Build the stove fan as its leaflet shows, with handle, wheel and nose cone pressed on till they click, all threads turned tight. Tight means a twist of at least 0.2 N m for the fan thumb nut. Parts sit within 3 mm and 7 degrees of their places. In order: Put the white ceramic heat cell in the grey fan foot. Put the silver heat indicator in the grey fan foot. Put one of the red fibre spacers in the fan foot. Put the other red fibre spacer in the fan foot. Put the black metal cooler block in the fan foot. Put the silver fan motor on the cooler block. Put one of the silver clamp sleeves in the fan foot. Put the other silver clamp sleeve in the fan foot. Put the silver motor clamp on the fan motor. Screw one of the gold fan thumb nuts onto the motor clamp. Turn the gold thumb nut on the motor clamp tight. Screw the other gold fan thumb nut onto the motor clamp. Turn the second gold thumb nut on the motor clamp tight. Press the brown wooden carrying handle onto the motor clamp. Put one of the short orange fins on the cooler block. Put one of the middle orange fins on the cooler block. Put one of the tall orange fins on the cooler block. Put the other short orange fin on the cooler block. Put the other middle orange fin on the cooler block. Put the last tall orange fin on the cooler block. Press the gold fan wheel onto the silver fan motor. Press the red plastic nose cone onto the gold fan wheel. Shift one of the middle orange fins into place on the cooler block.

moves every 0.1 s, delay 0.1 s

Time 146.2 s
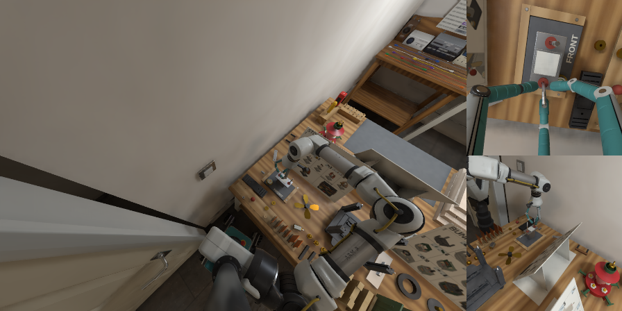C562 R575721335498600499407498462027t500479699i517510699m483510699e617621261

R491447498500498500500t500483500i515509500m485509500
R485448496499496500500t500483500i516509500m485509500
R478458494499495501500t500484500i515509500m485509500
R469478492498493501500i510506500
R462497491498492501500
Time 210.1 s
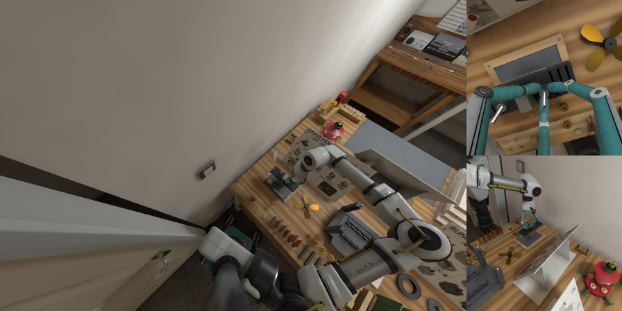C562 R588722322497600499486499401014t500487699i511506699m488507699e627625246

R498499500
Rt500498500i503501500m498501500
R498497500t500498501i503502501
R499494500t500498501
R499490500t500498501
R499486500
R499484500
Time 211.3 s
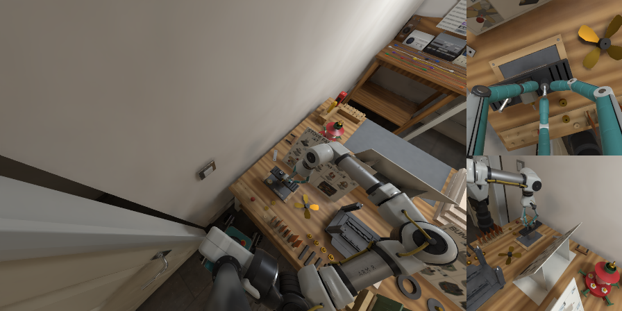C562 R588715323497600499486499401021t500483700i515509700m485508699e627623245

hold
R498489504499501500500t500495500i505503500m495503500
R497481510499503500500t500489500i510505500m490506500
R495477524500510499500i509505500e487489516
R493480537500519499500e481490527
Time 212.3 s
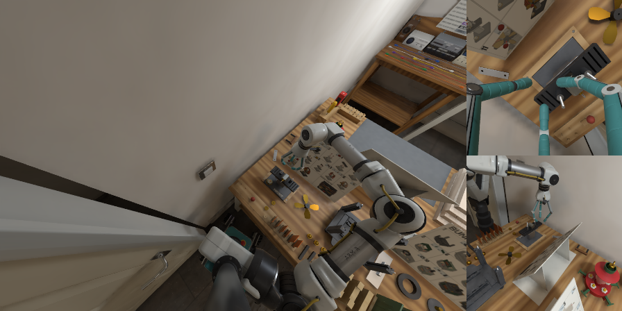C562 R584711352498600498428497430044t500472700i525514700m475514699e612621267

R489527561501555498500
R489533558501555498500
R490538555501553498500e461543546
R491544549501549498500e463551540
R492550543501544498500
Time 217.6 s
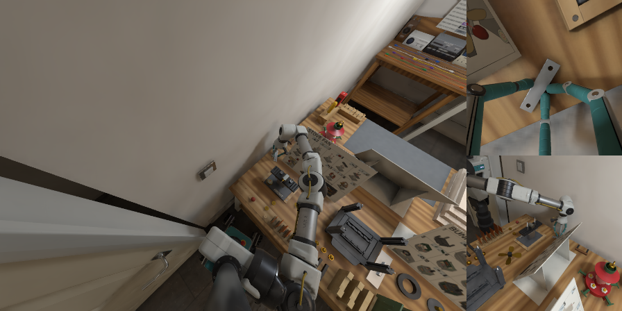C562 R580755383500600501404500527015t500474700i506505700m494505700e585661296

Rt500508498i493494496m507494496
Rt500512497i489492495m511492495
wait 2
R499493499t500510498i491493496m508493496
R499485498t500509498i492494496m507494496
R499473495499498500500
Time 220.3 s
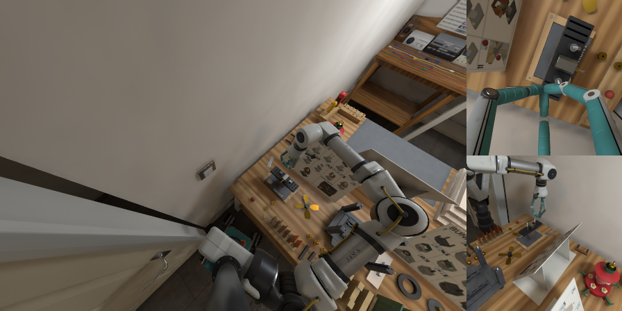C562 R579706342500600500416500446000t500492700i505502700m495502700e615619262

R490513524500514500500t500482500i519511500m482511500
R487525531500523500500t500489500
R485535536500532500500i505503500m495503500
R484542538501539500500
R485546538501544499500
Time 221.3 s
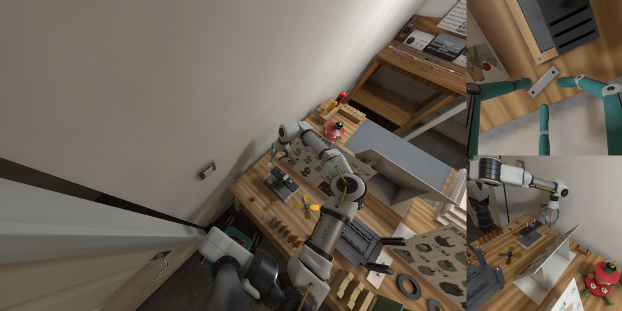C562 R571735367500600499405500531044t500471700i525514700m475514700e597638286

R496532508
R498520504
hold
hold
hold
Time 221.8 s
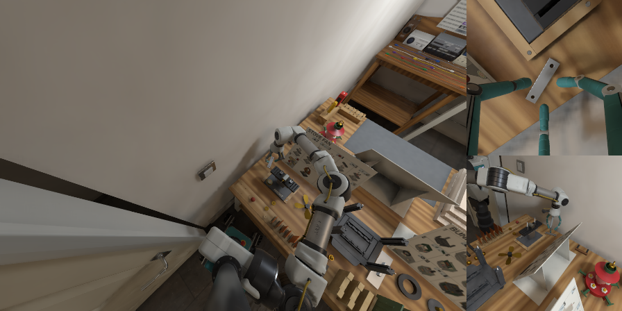C562 R570746370500600500410500544044t500471700i525514700m475514700e595644289

R498499499
hold
R498502499
R499510500
R499517500
R499519500
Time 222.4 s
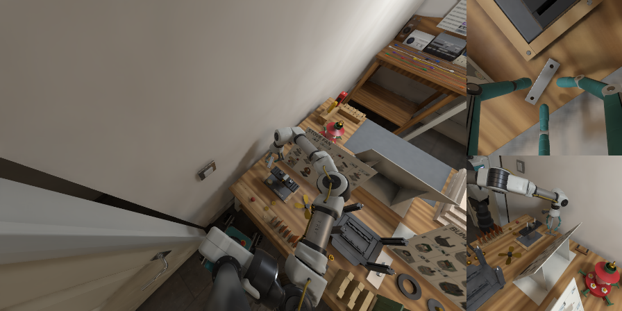C562 R570749370500600500410500544044t500471700i525514700m475514700e595646289

R498517500
R498514500
R498511500
hold
hold
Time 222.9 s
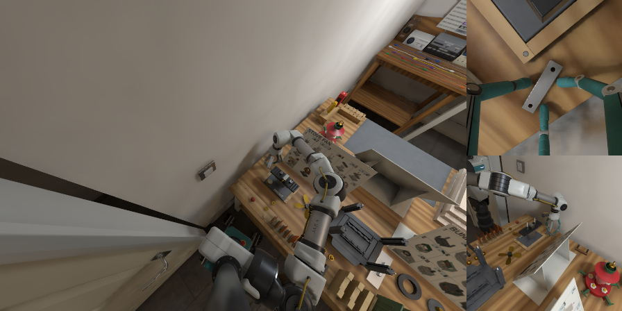C562 R570755370500600500410500544044t500471700i525514700m475514700e594650290

R499500499
Rt500505500i496498500m504498500
Rt500510500i491495500m509495500
Rt500512500i489494500m510494500
Rt500506500i494497500m506497500
Rt500503498i496497498m503497498
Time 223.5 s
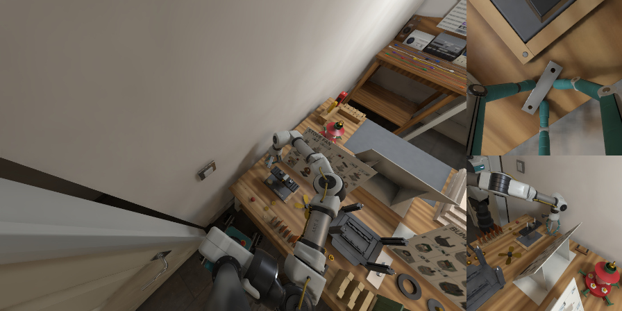C562 R570755370500600500410500544028t500479700i517511700m483511700e595650290

Rt500505497i495496497m505496497
Rt500509498i492494497m508494497
hold
hold
hold
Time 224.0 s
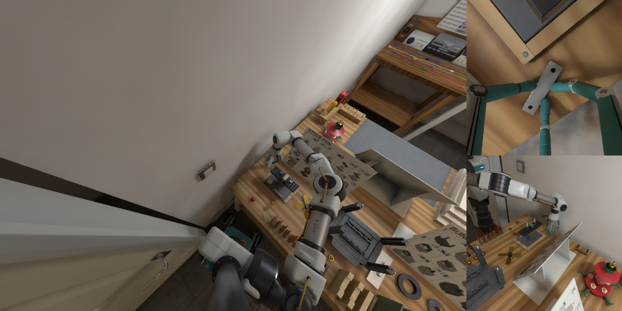C562 R570755370500600500410500544021t500480700i512510698m488510698e595650290

hold
R499498500
R499495500
R498492500
R498491499
Rt500506498i497496499m503496499
hold
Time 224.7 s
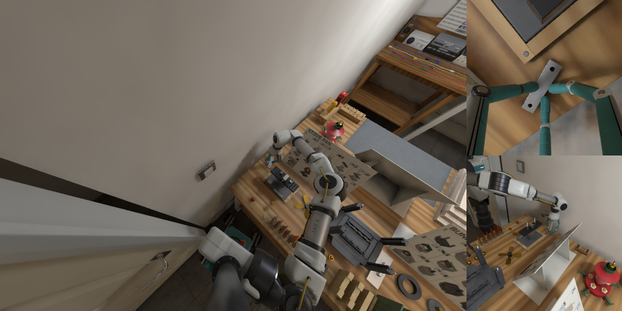C562 R570753370500600500410500544015t500484699i510508698m490508698e595648290

R499497500
hold
R499498500
hold
hold
hold
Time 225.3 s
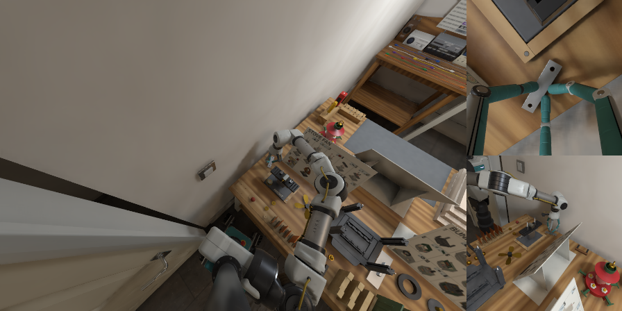C562 R570752370500600500410500544014t500484699i509508698m491508697e595648290

R499499500
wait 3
R502499504500503499500
R505499508500506499500
R508499511500508500500
R509499512500508500500
R509499512500508500500
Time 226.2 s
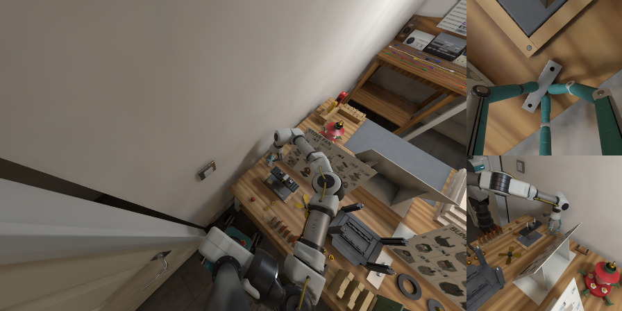C562 R572752373500600500414500551014t500484699i509508698m491508697e593650291

R508500512501507500500
R505502508501505499500e495514504
R502504504
Rt500501499i502499500m497499500
R499501500500501500500t500494500i510503501m490503501
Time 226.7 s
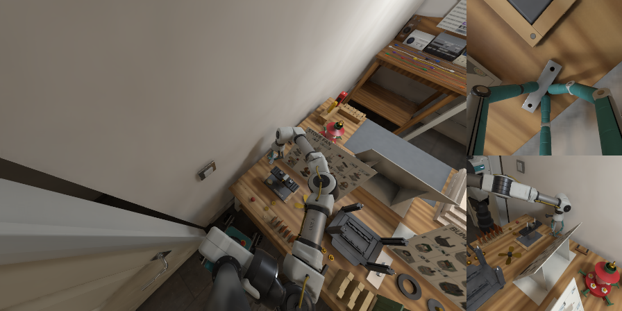C562 R575754376500600500417500556014t500484699i509508698m491508697e591654292

Rt500489501i515506502m485506502
Rt500489501
Ri507504501m493504501
Rt500498500
hold
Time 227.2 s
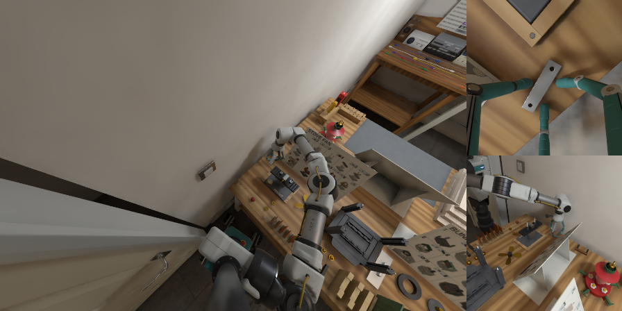C562 R575754377500600500418500557043t500472700i524514700m476514699e591654292

hold
R499495499
R499491499
R500486498
R501482497
R502481497
R501482497
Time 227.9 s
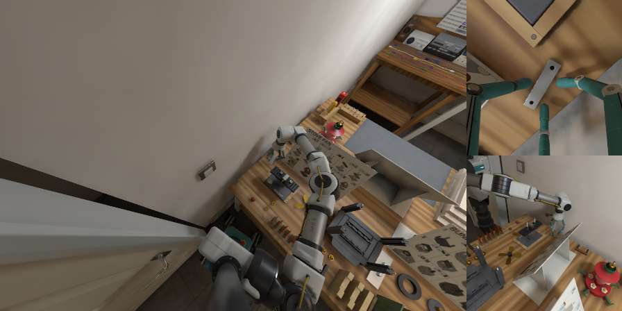C562 R575750376500600500418500557043t500472700i524514700m476514699e593651291

R501487497
R500492498
hold
hold
hold
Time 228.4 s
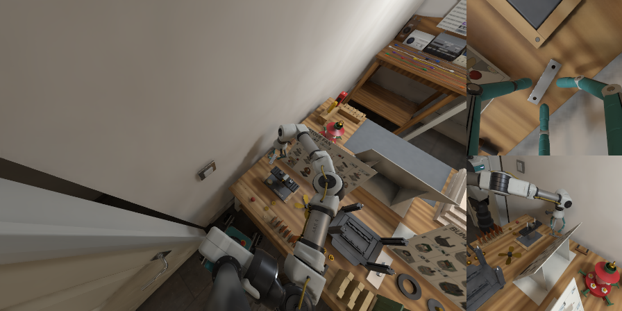C562 R576746375500600500418500557043t500472700i524514700m476514699e594649290

Rt500496501i503502501m497502501
Rt500480504i517510504m483510504
Rt500460504i538522504m462522504
Rt500445500i549528500m452528500
Rt500458497i541524496m459524496
Rt500473495i523513495
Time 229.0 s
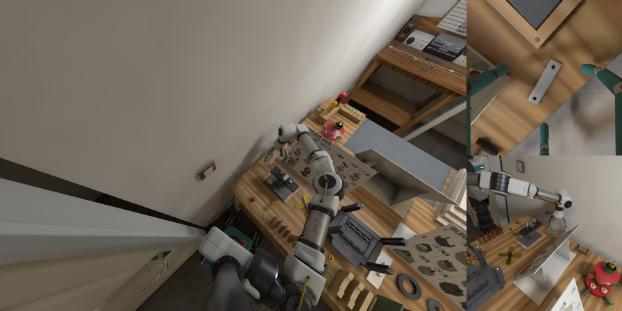C562 R576746375500600500418500557168t500411701i579546701m422546701e593649291

hold
Rt500495499
hold
R498502500t500507500i495497500m504497500
R497506502500499500500t500512500i490494500m509494500
R496508503t500511500i490494500m509494500
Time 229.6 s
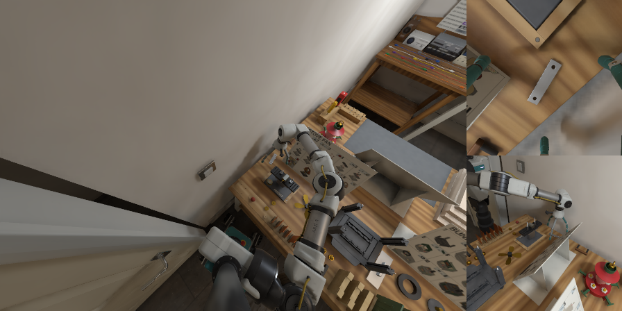C562 R576746376500600500418500557171t500408700i580546700m420546700e593650291

Rt500511500i490494500m509495500
Rt500511500i490494500m509495500
R498500500t500511500i490494500m509495500
Rt500511500i490494500m509495500
Rt500511500i490494500m509495500
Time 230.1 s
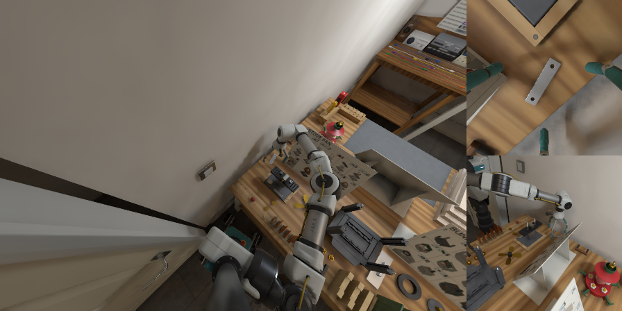C562 R575748377500600500417500556134t500427700i563536700m435537700e592651292

Rt500511500i490494500m509495500
Rt500511500i490494500m509495500
Rt500511500i490494500m509495500
Rt500511500i490494500m509495500
Rt500512500i490494500m509494500
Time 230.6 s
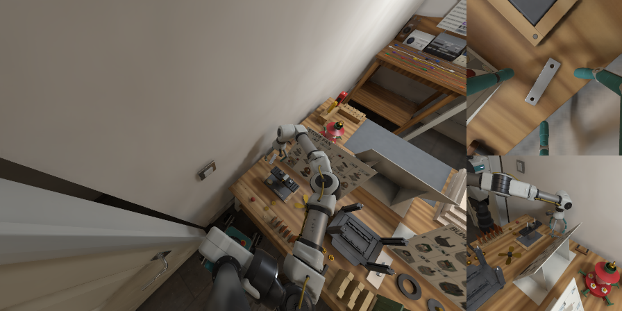C562 R575748377500600500417500556099t500445700i547527700m449529700e592651292

Rt500512496i490494495m510494499
Rt500512486i489494485m510494499
Rt500512475i490494476m510494488
Rt500511473i491495474m510494478
Rt500504487i498499487m510494471
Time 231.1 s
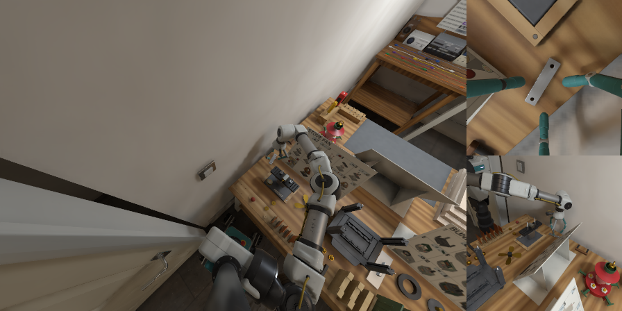C562 R575748377500600500417500556057t500466680i529516680m466519693e592651292

Rt500502493i498499492m503499487
Rm503499490
R499500499t500503497i497499498m501500503
R499503499t500501499i500500499m502499495
R499506499t500503498i497498498m503498496
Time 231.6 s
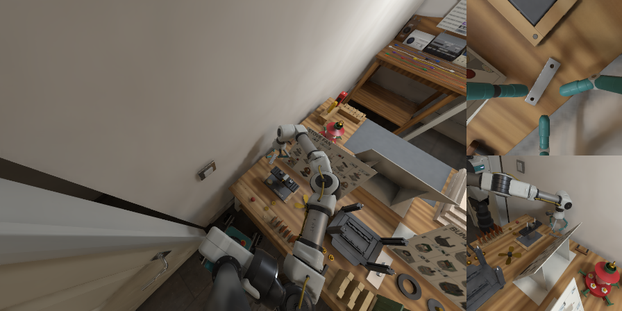C562 R575749377500600500417500556045t500471668i525514668m474515672e592651292

R499505500t500501500i499500500m498501499
Rm500500499
hold
hold
R498508499
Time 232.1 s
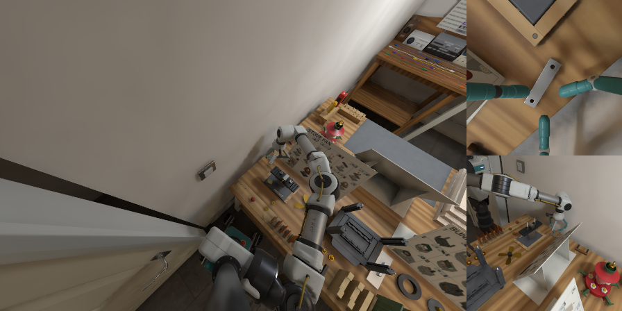C562 R575750377500600500417500556043t500472668i524514668m476514668e592653292

R498518499
R498525499
R499526500500499499500
R498522499
R498517499
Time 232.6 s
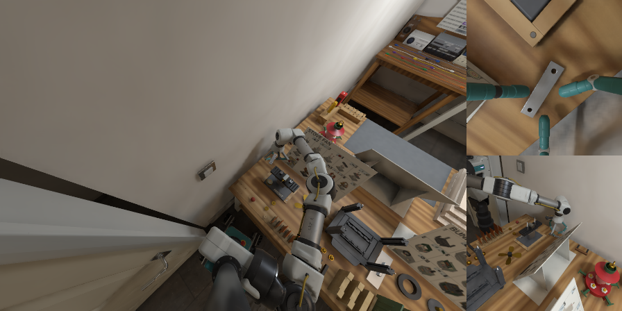C562 R575760376501600500417501555043t500472668i524514668m476514668e590658293

R498512499500500500500
R499509500
R499506500
hold
hold
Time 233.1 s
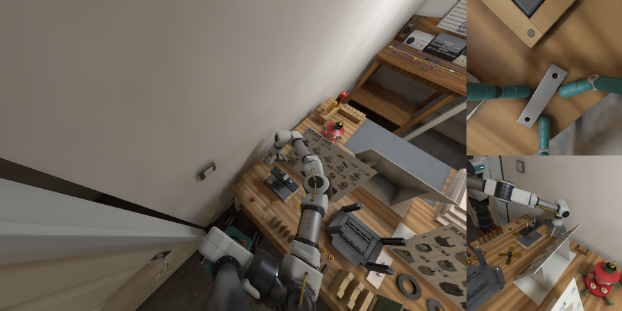C562 R575763377500600500417501555043t500473667i524514668m476514668e589661293

Rt500503500i498498500m502498500
Rt500505500i496497500m504497500
R498500499i496497500
R498500499t500504501i495497500m505498500
Rt500504501i496497500m505498500
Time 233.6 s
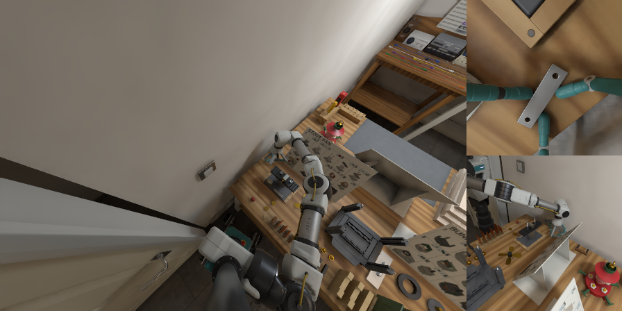C562 R575763377501600500417501555032t500477667i519511668m480511668e589661293

Rt500504501i496497500m504498500
Rt500499500i495497500m504497500
Ri499499500m504497500
Rm504497499
Ri501500499m504497499
